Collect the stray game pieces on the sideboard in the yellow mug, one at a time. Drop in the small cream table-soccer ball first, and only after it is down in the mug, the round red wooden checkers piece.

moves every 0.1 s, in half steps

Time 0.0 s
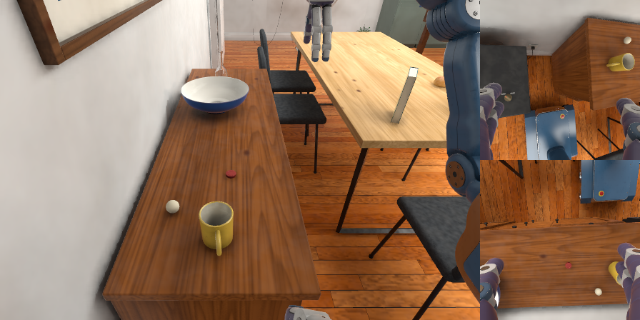C536 R544543423505600501500501400126t500425646i512574647m488574647e615519399 L508556254471590533512470595126t500575645i512426647m488426647e610512238

R504500499t500501500i500499500m500499500 L504500501
R506498500t500512500i500488500m500488500
R504502499
R502504500t500510499i500490499m500490499
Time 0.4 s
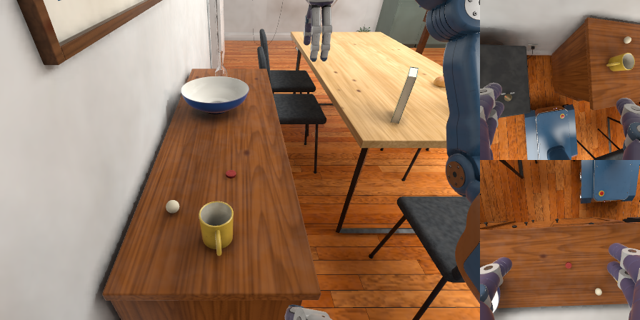C536 R544542423504600500500500400109t500436646i512562647m488562647e614519399 L508555254471590533512470595126t500575645i512426647m488426647e610512238

Rt500507499i500490499m500490499
Rt500506500i500489500m500489500
Rt500506500i500488500m500488500
Rt500506500i500488500m500488500
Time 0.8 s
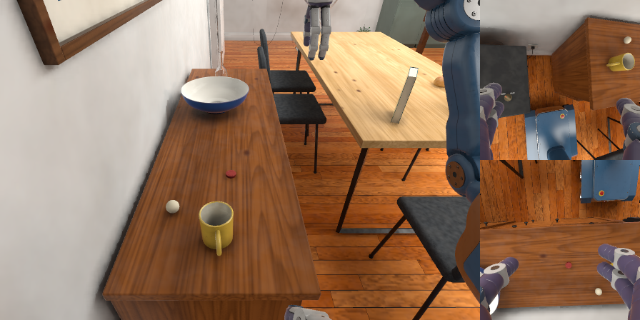C536 R544542423505600500500500400089t500444646i512549647m488549647e614519399 L508555254471590533512470595126t500575645i512426647m488426647e610512238

Rt500507500i500489500m500489500
Rt500508500i500495500m500495500
R508500498t500509500i500496500m500496500
Rt500509500
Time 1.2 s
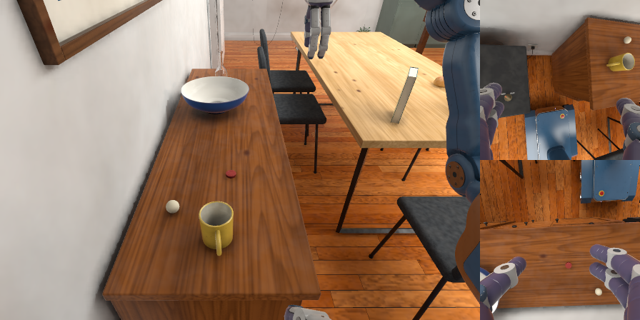C536 R544542423505600500500500400071t500453646i512542647m488542647e614519399 L508555254471590533512470595126t500575645i512426647m488426647e610512238

R508500500t500501500i500496500m500496500
Rt500513499i500486499m500486499
Rt500504500i500497500m500497500
Rt500517498i500491499m500491499
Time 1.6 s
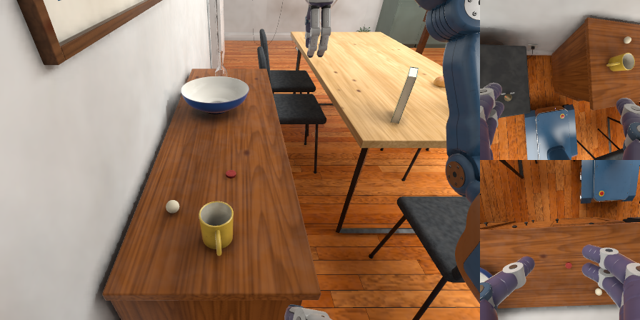C536 R544542424505600500500500400055t500462645i512534646m488534646e614519399 L508555254471590533512470595126t500575645i512426647m488426647e610512238

R504502499500502500500t500497500i500507500m500507500
R496506501502506501500
R487514505503512505500
R477522508506518509500
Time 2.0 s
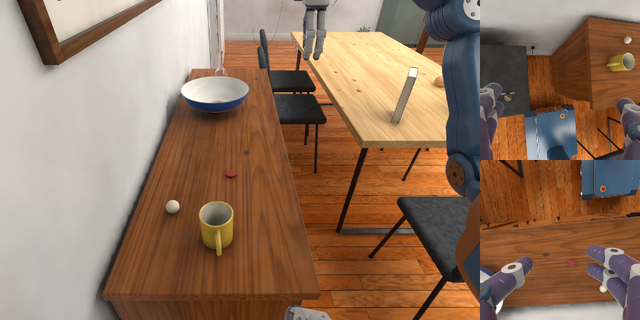C536 R542544424502600502494502400063t500460645i512539646m488539646e614519399 L508555254471590533512470595126t500575645i512426647m488426647e610512238

R468528512507524513500
R458532515510530514500
R449538517510536516500
R438544517509540520500
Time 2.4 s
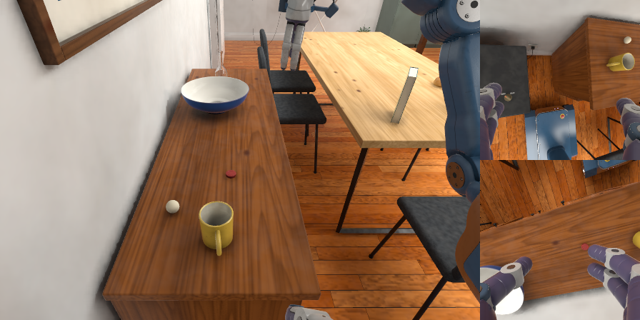C536 R531552428494599509471507405064t500459645i512540646m488540646e612520400 L508555254471590533512470595126t500575645i512426647m488426647e610512238

R433550519508544525500 L504500499
R429552520507546529500
R424554517507550535500
R419558514502552541500
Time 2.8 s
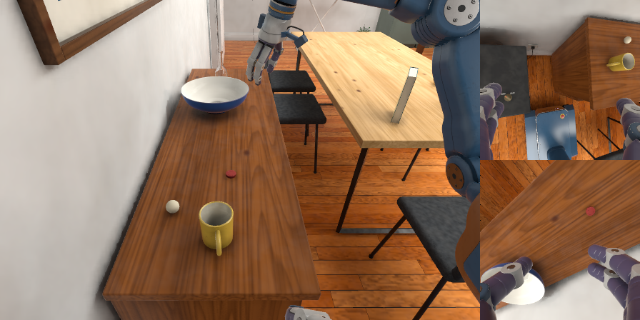C536 R516561431480596518444504418064t500459645i512540646m488540646e608522401 L508555254471590533512470595126t500575645i512426647m488426647e610512238

R418558508498552542500
R415560505493552545500
R413564499486552551500
R415562490479550555500
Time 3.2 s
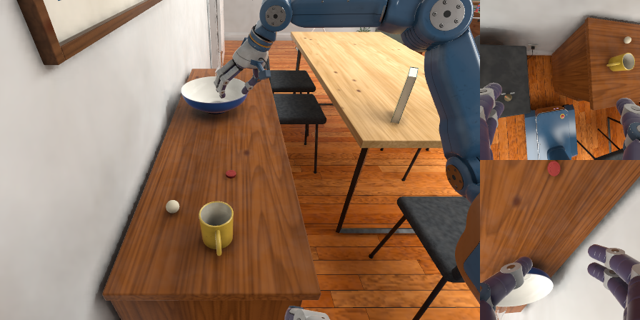C536 R494576432456587525418474448064t500459645i512540646m488540646e604525402 L508556254471590533512470595126t500575645i512426647m488426647e610512238

R421558482472546554500
R427558473464544554500
R433558461456540556500
R440554451448536554500
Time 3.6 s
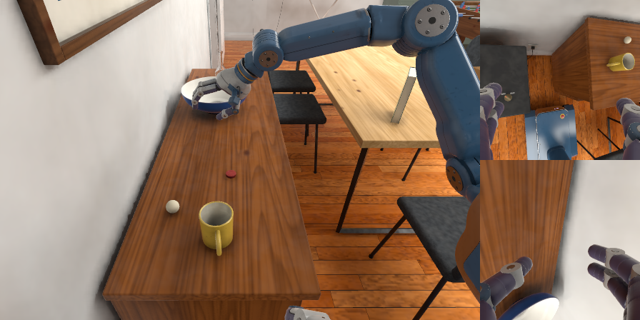C536 R477587426433572520426435486064t500459645i512540646m488540646e600528404 L508556254471590533512470595126t500575645i512426647m488426647e610512238

R453552442439530552500
R467548434435526547500
R481546431433522537500
R491546430436520526500
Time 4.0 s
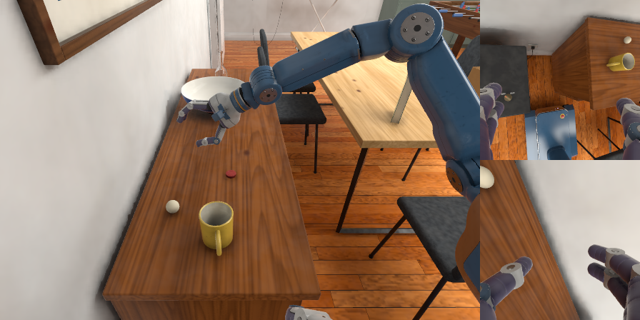C536 R467596413417556505449421533064t500459645i512540646m488540646e596531405 L508555254471590533512470595126t500575645i512426647m488426647e610512238

R497546437447518517500
R503548437449516511500
R507548438452514506500
R511546437453512503500
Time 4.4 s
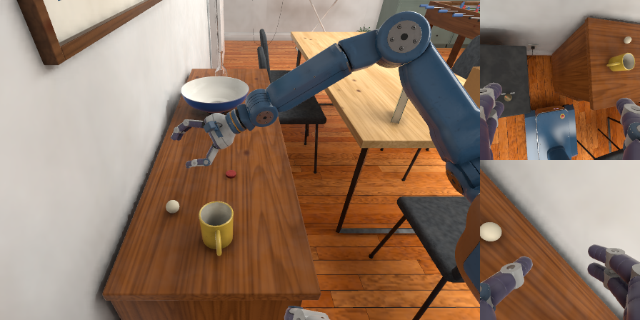C536 R463605402414551496459435564064t500459645i512540646m488540646e589534402 L508556254471590533512470595126t500575645i512426647m488426647e610512238

R510544440455510501500
R510544442454508499500
R510540448460506498500
R513538452464506497500
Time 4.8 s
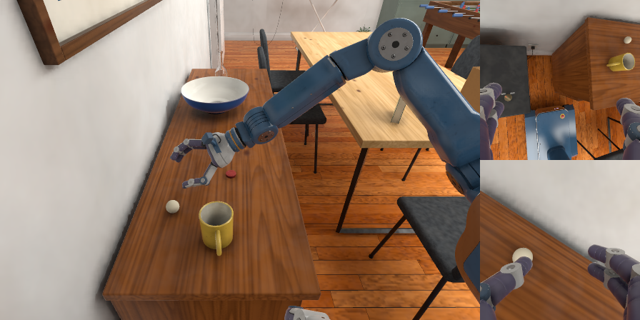C536 R463613391414549486462459583064t500459645i512540646m488540646e584535398 L508556254471590533512470595126t500575645i512426647m488426647e610512238

R514534455468504496500
R513528460470504495500
R513524468474502494500
R512518474480502495500
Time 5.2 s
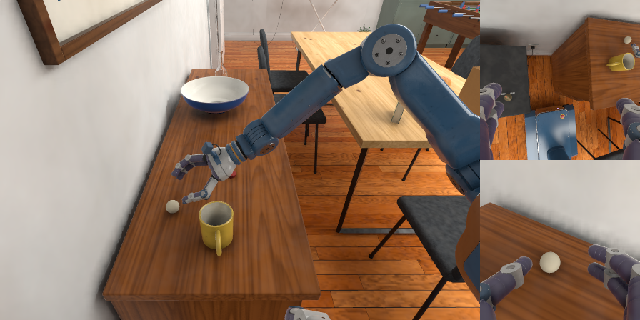C536 R464619383416549477463478590064t500459645i512540646m488540646e580537396 L508556254471590533512470595126t500575645i512426647m488426647e610512238

R512514481484502496500
R509510485489502499500
R508506492494500500500
hold
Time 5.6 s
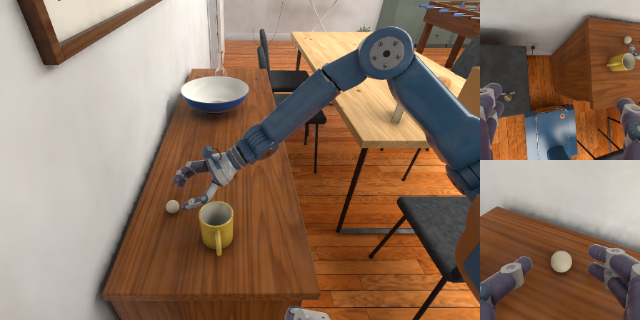C536 R465621380417549474463485592064t500459645i512540646m488540646e579538395 L508556254471590533512470595126t500575645i512426647m488426647e610512238

hold
hold
hold
hold
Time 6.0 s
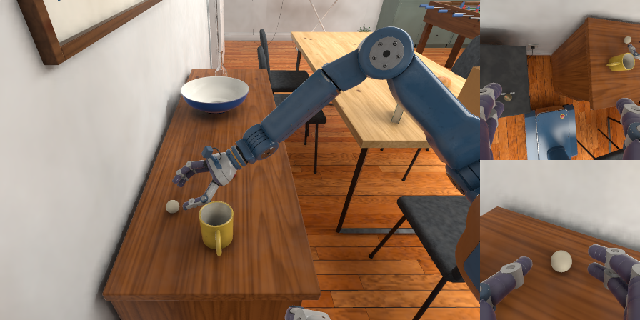C536 R465621380417549474463485592064t500459645i512540646m488540646e579538395 L508555254471590533512470595126t500575645i512426647m488426647e610512238

R506496500
hold
hold
hold
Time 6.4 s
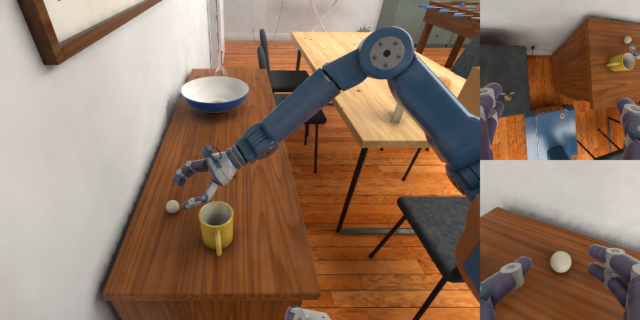C536 R465621380417549474463485592064t500459645i512540646m488540646e579538395 L508555254471590533512470595126t500575645i512426647m488426647e610512238

R496514499t500505500i500495500m500495500
R487528499
R483536496t500505500i500495500m500495500
R483534496t500505500i500495500m500495500
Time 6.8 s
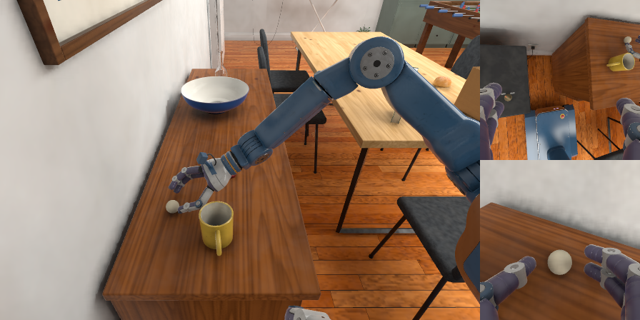C536 R461626380417549474463485592055t500463645i512536646m488536646e574541393 L508556254471590533512470595126t500575645i512426647m488426647e610512238

R486530495t500505500i500495500m500495500
R491524496500502502500t500505500i500495500m500495500
R495518495t500505500i500495500m500495500
R497514497t500505500i500495500m500495500
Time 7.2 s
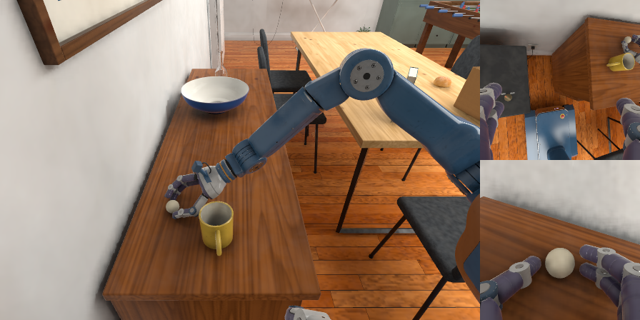C536 R457632379416549475464485592042t500470645i512530646m488530646e570546390 L508555254471590533512470595126t500575645i512426647m488426647e610512238

Rt500505500i500495500m500495500
Rt500505500i500496500m500496500
Rt500505500i500496500m500496500
Rt500505500i500496500m500496500
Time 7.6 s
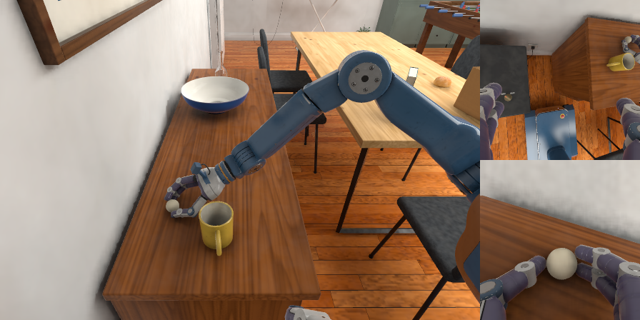C536 R457632379416549475464485592031t500476645i512524646m488525646e569547390 L508555254471590533512470595126t500575645i512426647m488426647e610512238

Rt500505500i500496500m500496500
Rt500499500i500496500m500501500
Rt500503499i500499500m500498500
Rt500506498i500497499m500496499
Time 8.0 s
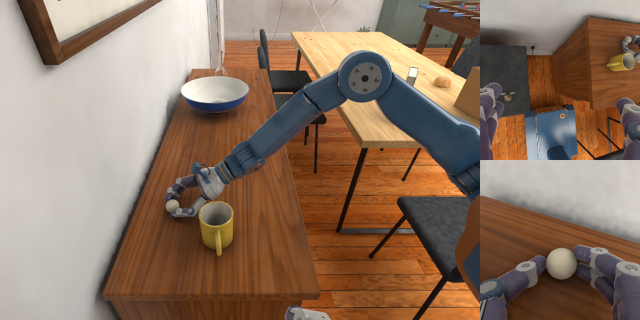C536 R457632379416549475464485592030t500477646i512523647m488524647e569547390 L508555254471590533512470595126t500575645i512426647m488426647e610512238

Rt500505498i500499499m500497499
Rt500504499i500497499
hold
R506486499500502500500m500497499
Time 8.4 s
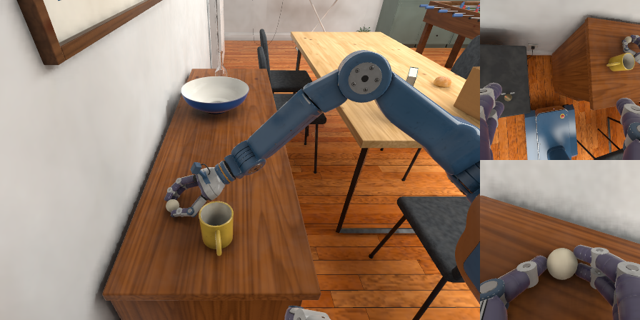C536 R457632379416549475464485592029t500478645i512523646m488524646e569547390 L508556254471590533512470595126t500575645i512426647m488426647e610512238

R508472498t500504499
R511456495498504500500
R517442492496506499500
R525428484491510498500t500505499
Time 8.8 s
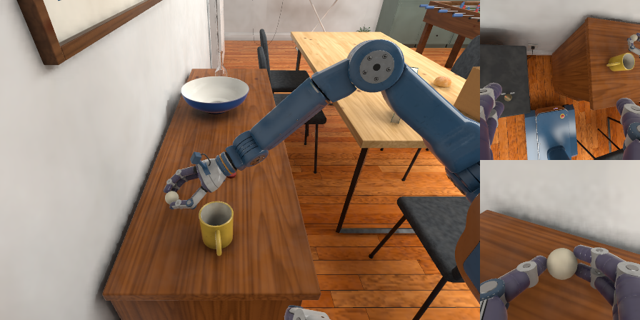C536 R458622378416549477467487593029t500478645i512523646m488524646e573541389 L508556254471590533512470595126t500575645i512426647m488426647e610512238

R537422474487514499500i500496499m500497500
R556424459487518497500
R572434449491518496500m500496499
R580454441497516495500m500495499
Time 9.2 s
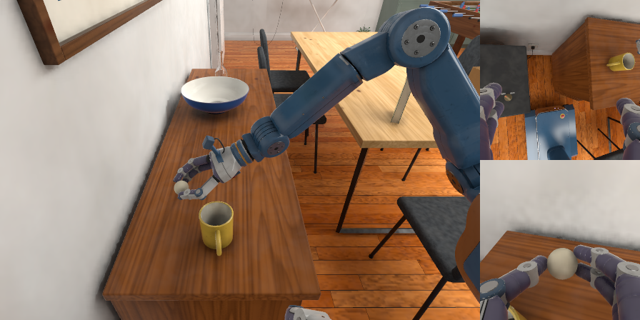C536 R469608370414549483478495598028t500478645i512523646m488524647e584528384 L508555254472590533512470595126t500575645i512426647m488426647e610512238

R585476438502512493500
R581496443506506492500t500505498
R570510452509502494500m500496499
R553518464511500493500
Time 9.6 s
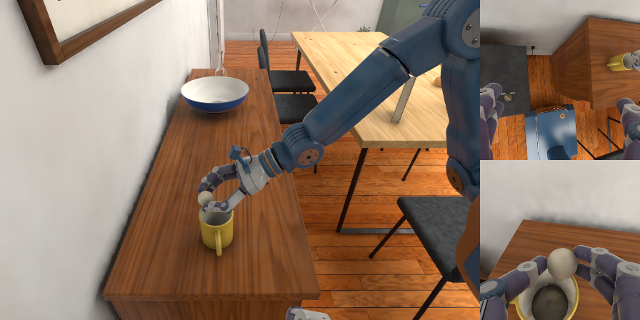C536 R484608359416554490483491598028t500478645i512523646m488523647e594518368 L508555254471590533512470595126t500575645i512426647m488426647e610512238

R539520476509498496500
R521510486505496497500
R511504495
hold
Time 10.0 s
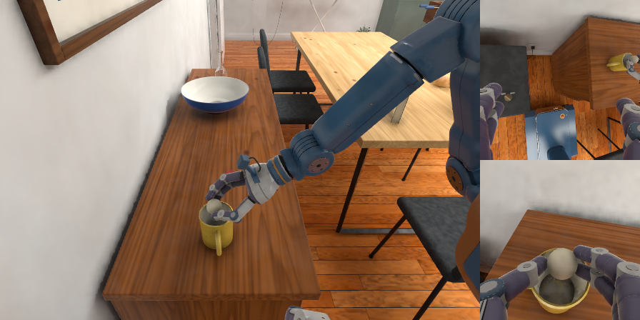C536 R487610356417556491482488598028t500478645i512523646m488523647e595517361 L508556254471590533512470595126t500575645i512426647m488426647e610512238

R504498501500500500500
hold
hold
Rt500505499
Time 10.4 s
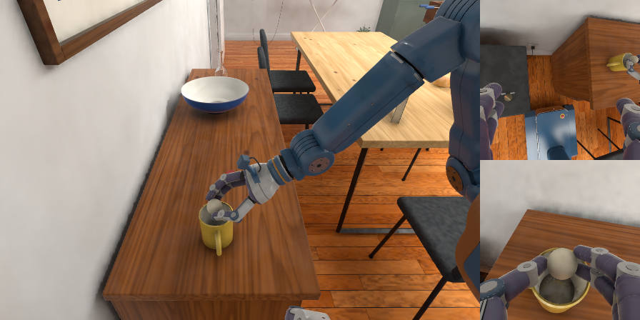C536 R487610356417556491482488598028t500478645i512523646m488523647e595517361 L508556254471590533512470595126t500575645i512426647m488426647e610512238

Rt500497502i500503502m500504502
Rt500480506i500521505m500521505
Rt500464504i500532503m500529504
Rt500454499i500542499m500544498
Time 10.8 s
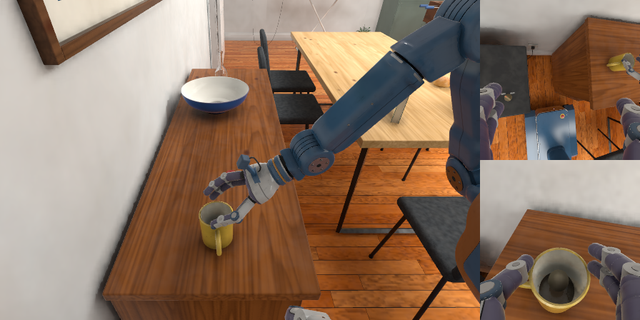C536 R487610357417556491482488598078t500452651i512547651m488546652e595517361 L508555254471590533512470595126t500575645i512426647m488426647e610512238

Rt500466495i500530496
Ri500518496
Rt500493497i500509497m500507497
hold
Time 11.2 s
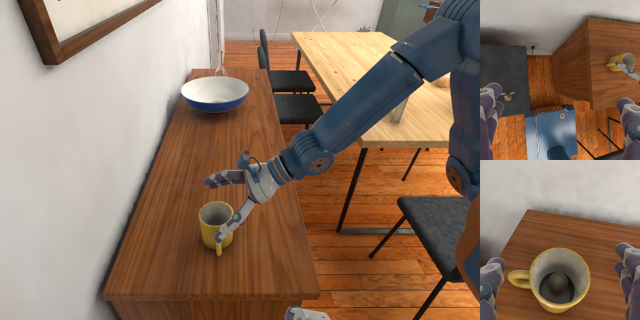C536 R487610357417556491482488598126t500426646i512572647m488573647e595517361 L508555254471590533512470595126t500575645i512426647m488426647e610512238

R502498501t500504499i500495499m500495499
R504496507499504502500t500512500i500488500m500489500
R506494515497506503500t500512500i500488500m500489500
R508490523495508503500t500510500i500489500m500489500
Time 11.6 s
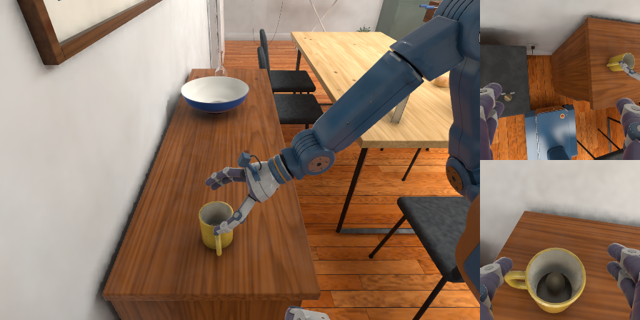C536 R488609358417555493484489598107t500437646i512561647m488562647e596517363 L508556254471590533512470595126t500575645i512426647m488426647e610512238

R508488531495512503500t500507500i500489500m500489500
R507488537495514503500t500505500i500489500m500489500
R509486543495516505500t500505500i500489500m500489500
R508486549495518505500t500506500i500489496m500489498
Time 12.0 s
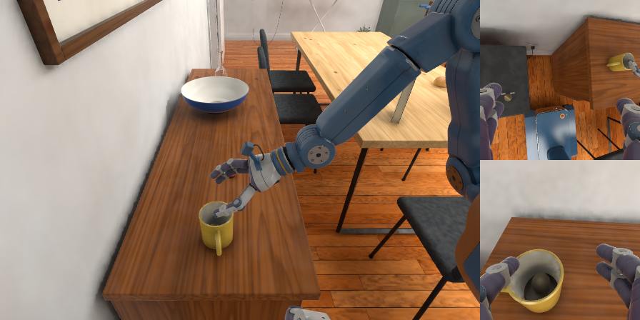C536 R489607367414552499495493600086t500444646i512547647m488548647e598516370 L508556254471590533512470594126t500575645i512426647m488426647e610512238

R510488555495518505500t500508499i500489491m500489493
R511492559495518503500t500509499i500487484m500488487
R511494561497518503500t500509497i500490488m500488486
R510498564499520502500t500509493i500496493m500496493
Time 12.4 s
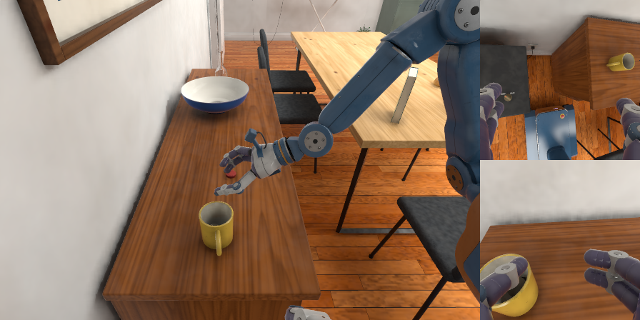C536 R490606379414550507507497600059t500455644i512532632m488532633e601518383 L508555254471590533512470595126t500575645i512426647m488426647e610512238

R511502561500518502500t500509490i500498498m500497496
R511508561502518500500t500511487
R511512561502518500500t500508496m500499499
R513518561502518500500t500499501m500499499
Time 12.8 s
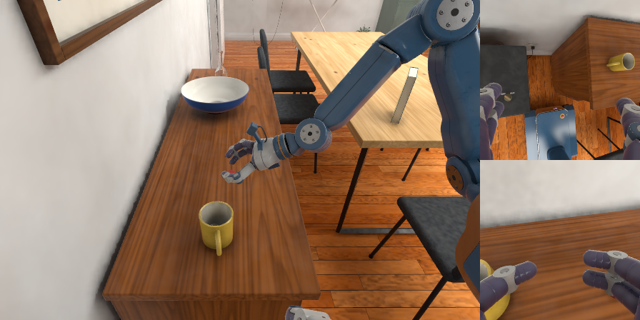C536 R492608391415550518519496598047t500467633i512531631m488531631e602522395 L508555254471590533512470594126t500575645i512426647m488426647e610512238

R513522559503516497500t500500498
R512526555505514497500t500502495
R514528554507514496500t500501499i500498499m500499499
R515532550507514494500t500500499i500499500m500501500
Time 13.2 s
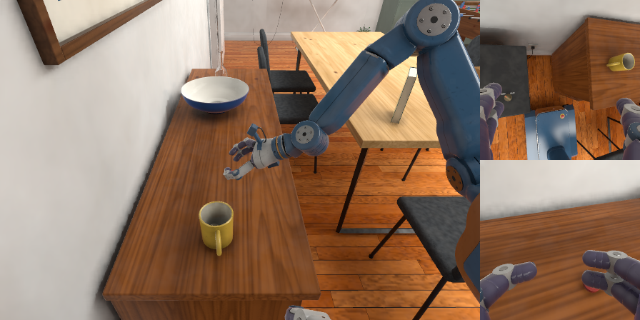C536 R493615402419551528528492596046t500467631i512530630m488530630e601528404 L508556254471590533512470595126t500575645i512426647m488426647e610512238

R514534548509514494500i500499500m500499500
R513534542508512492500t500503498i500498499m500498499
R512532538508512492500t500501499i500499500m500499500
R510530533509510494500t500501499i500501500m500501500
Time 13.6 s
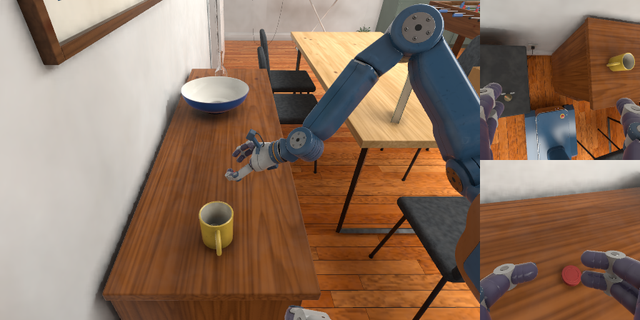C536 R495622410424553537535485593043t500468630i512529630m488529630e598532408 L508555254471590533512470595126t500575645i512426647m488426647e610512238

R509526529509508494500
R508522523509506494500
R506516517507506494500
R507506511
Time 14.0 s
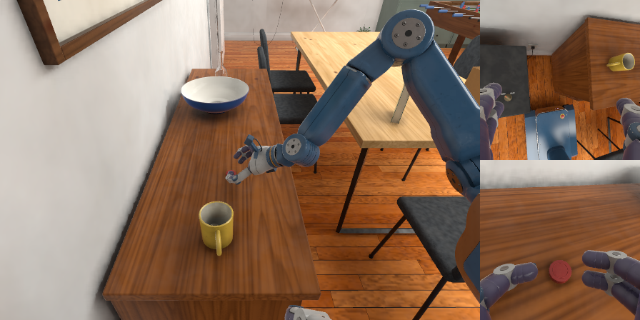C536 R495627413427554542537480590044t500469629i512530630m488530630e593534407 L508555254471590533512470595126t500575645i512426647m488426647e610512238

hold
hold
hold
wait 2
R505498505
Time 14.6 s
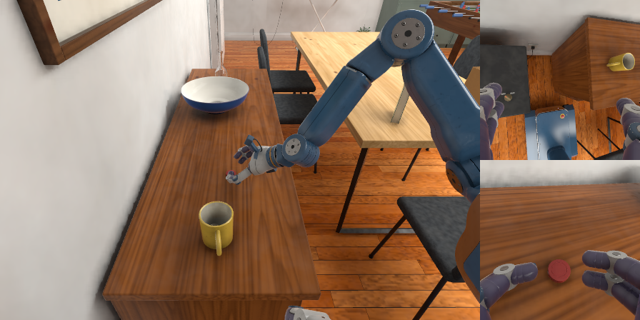C536 R496627414428554543538479590044t500469629i512530630m488530630e593534407 L508556254471590533512470595126t500575645i512426647m488426647e610512238

hold
hold
R505498505
hold
hold
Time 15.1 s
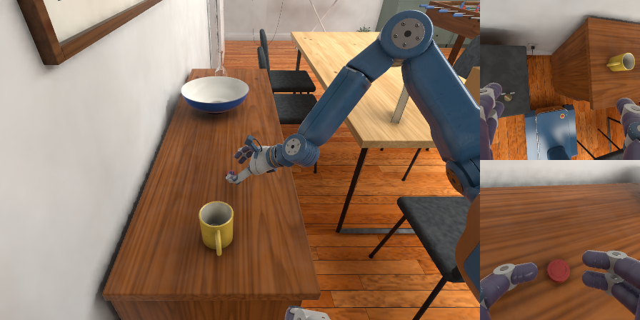C536 R496627414428554543538479590044t500469629i512530630m488530630e593534407 L508556254471590533512470595126t500575645i512426647m488426647e610512238

R498510509
R491522515
R487528516
R491526513
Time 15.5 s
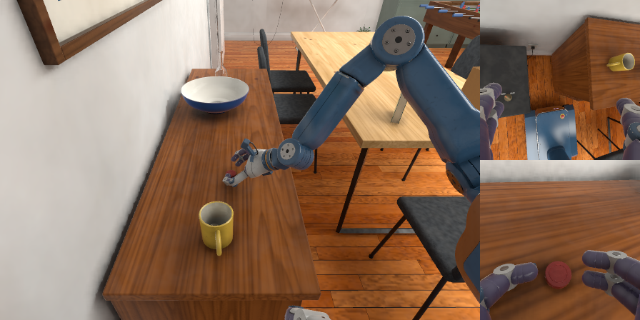C536 R493632416428554543538479590044t500469629i512530630m488530630e590537407 L508556254471590533512470595126t500575645i512426647m488426647e610512238

R498520509
R501514506
hold
R505502503
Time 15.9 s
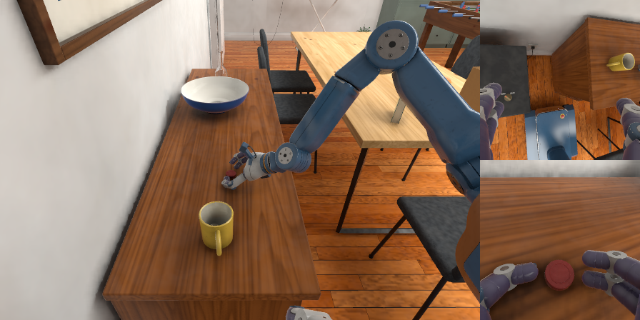C536 R492634416428554543538479590044t500469629i512530630m488530630e587539406 L508555254471590533512470595126t500575645i512426647m488426647e610512238

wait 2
Rt500507500i500494500m500495500
Rt500513500i500488500m500489500
Ri500488500m500489500
Rt500509500i500488500m500489500
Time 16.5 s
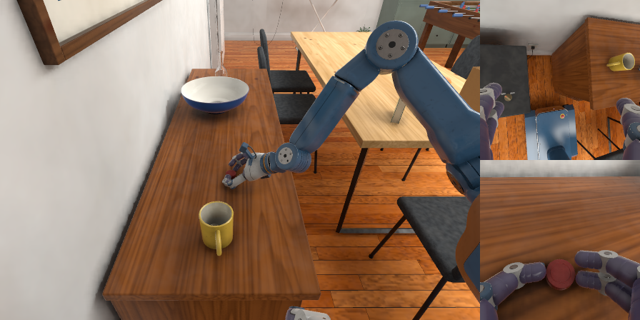C536 R492634416428554543538480590026t500479630i512521630m488522630e587539406 L508556254471590533512470595126t500575645i512426647m488426647e610512238

Rt500495500i500495500m500501500
Rt500493499i500495500
Rt500497499i500501500m500498499
Rt500503499i500498499m500494499
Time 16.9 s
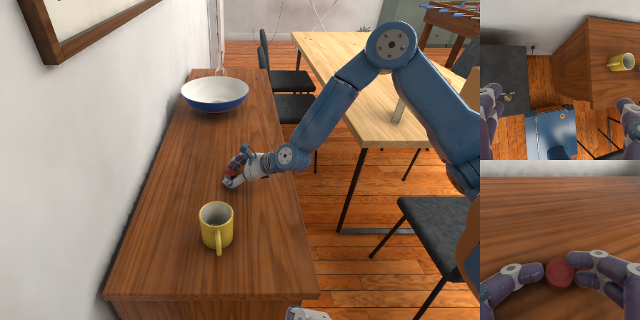C536 R492635417428554543538479590027t500475629i512515630m488522630e587539406 L508555254471590533512470595126t500575645i512426647m488426647e610512238

Rt500507498i500497498m500492498
hold
Rt500506498i500497499m500494498
Ri500498500m500493498
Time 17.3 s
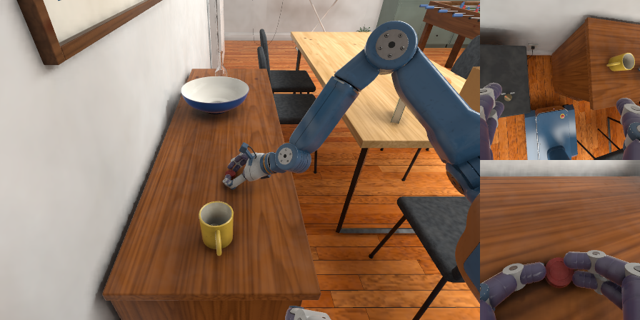C536 R492635416428554543538479590021t500477629i512512629m488520631e587539406 L508555254471590533512470595126t500575645i512426647m488426647e610512238

R505496505i500498500
R505486505t500506498
R505474503
R503458497i500499500m500491497
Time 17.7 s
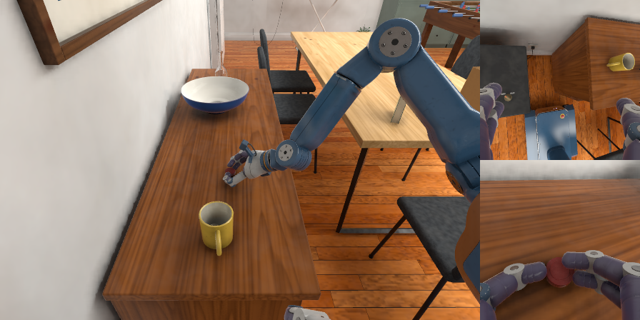C536 R492632416428554543538479590020t500478630i512510629m488520631e588538406 L508556254471590533512470595126t500575645i512426647m488426647e610512238

R502444491499498502500
R501432477497494505500
R499428463496490507500
R496428441496488507500
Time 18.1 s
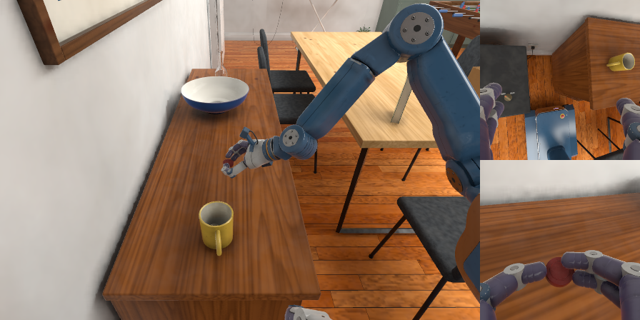C536 R491618410424553538534483593020t500478630i512509629m488520632e595531404 L508555254471590533512470595126t500575645i512426647m488426647e610512238

R493436423494484508500
R490448412495480505500
R490460403497478503500
R491472399499476502500
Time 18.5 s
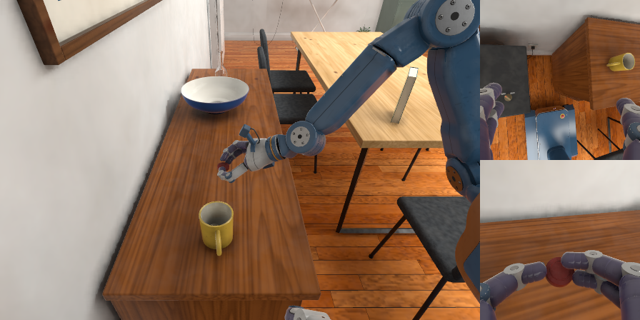C536 R489609393419551527524486596020t500478630i512509629m488520632e597521388 L508555254471590533512470595126t500575645i512426647m488426647e610512238

R493482397500474500500
R493492397501472498500
R494498401503472495500
R494506411504474493500
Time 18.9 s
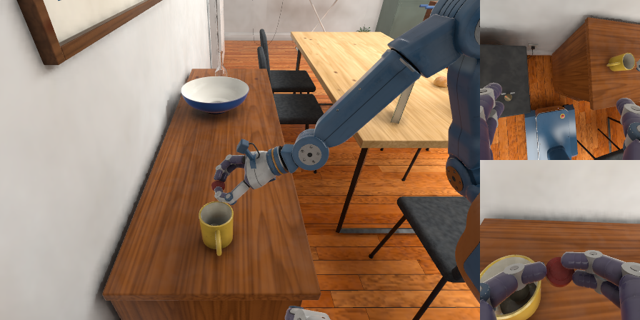C536 R486607370416553512504484599020t500478630i512509629m488520632e596517365 L508556254471590533512470595126t500575645i512426647m488426647e610512238

R496512425504476493500
R498514441503480495500
R499512455501482496500
R500508473
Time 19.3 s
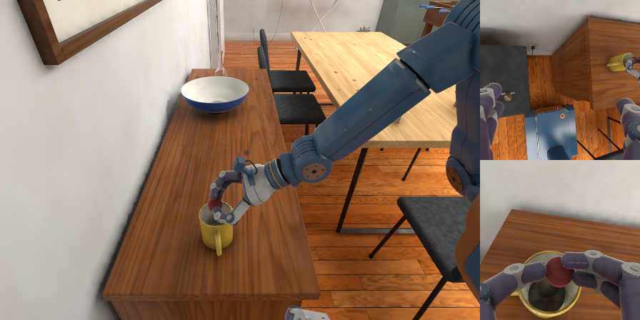C536 R485610358417556503491481598020t500478630i512509629m488520632e594518353 L508556254471590533512470595126t500575645i512426647m488426647e610512238

hold
R503498497500498500500
hold
Rt500504498m500493497
Rt500501499m500498499
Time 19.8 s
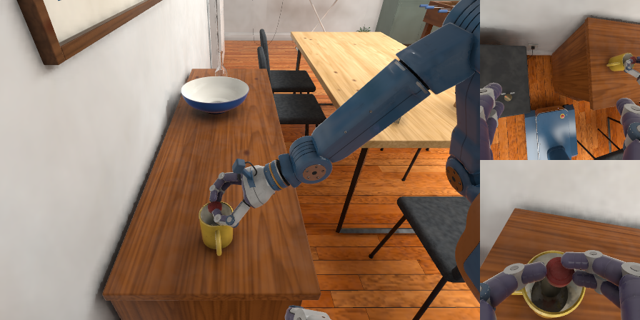C536 R485610358417556502490481598020t500478630i512509629m488520632e594518353 L508555254471590533512470595126t500575645i512426647m488426647e610512238

R502496500t500499500i500501500m500501500
R502494500t500497500i500504500m500504500
R504492499500500502500t500495500i500506500m500506500
R508484498500498506500t500487502i500522504m500515504
